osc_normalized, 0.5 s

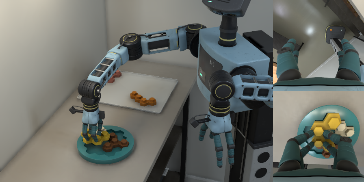R 563 -106 76, 0 0 -100, -51 -86 0, 20, tips 18 -18 130, 19 19 130, -19 19 131, -19 -19 131. L 280 402 318, 0 0 -100, 0 -100 0, 112, tips 19 66 131, 19 -66 131, -19 -66 131, -19 66 131. Base. Camera 819 1384 1174, -24 -82 -51, -96 29 -1

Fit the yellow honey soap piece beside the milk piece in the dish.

[-0.007, 0.004, -0.076, -0.001, 0.003, 0.025, 0.91, 0.000, 0.000, 0.000, 0.000, 0.000, 0.000, 0.000, 0.000, 0.000, 0.000, 0.000, 0.000, 0.000, 0.000, 0.000, 0.000, 0.000, 0.000, -1.00, 0.000, 0.000, 0.000, 0.000, 0.000, 0.000, 0.000, 0.000, 0.000, 0.000, 0.000, 0.000, 0.000, 0.000, 0.000]
